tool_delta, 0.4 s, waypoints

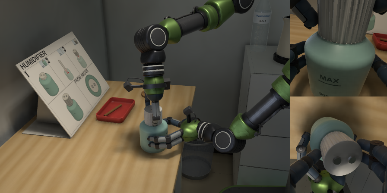R 8 464 815, -3 96 29, -11 -29 95, 54, tips 0 -35 145, 12 35 146, -12 36 147. L 10 534 819, -99 11 10, 10 -1 99, 88, tips 0 53 145, 12 -52 145, -12 -52 146. Base. Camera 589, -2 44 90, 100 4 0

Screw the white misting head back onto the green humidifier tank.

R500500500500500500514t500492500i500506500m500505500 L500500500500500500521t500510500i500489501m500489501 B500500500
